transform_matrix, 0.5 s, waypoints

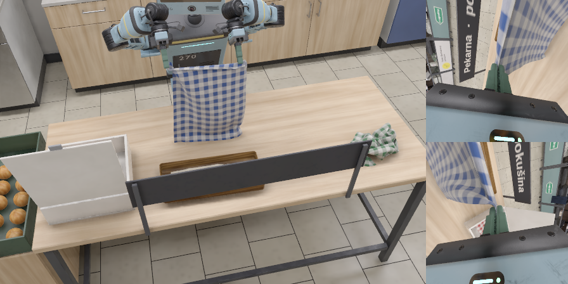R 616 -193 468, 65 1 -76, 76 -1 65, 2. L 617 108 437, 64 -1 -77, -77 1 -64, 2. Base. Camera 1964 -249 1386, -69 12 -71, 20 98 -3
right matrix: 0.002 0.764 0.646 0.616 1.000 -0.011 0.011 -0.193 0.015 0.645 -0.764 0.468; gripper: 0.002
left matrix: -0.011 -0.770 0.638 0.617 -1.000 0.009 -0.007 0.108 -0.001 -0.638 -0.770 0.437; gripper: 0.002
base: 0.000 0.000 0.000

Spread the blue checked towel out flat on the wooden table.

right matrix: 0.005 0.830 0.557 0.566 1.000 -0.011 0.008 -0.193 0.012 0.557 -0.830 0.423; gripper: 0.000
left matrix: -0.005 -0.831 0.557 0.568 -1.000 0.005 -0.001 0.109 -0.002 -0.557 -0.831 0.393; gripper: 0.000
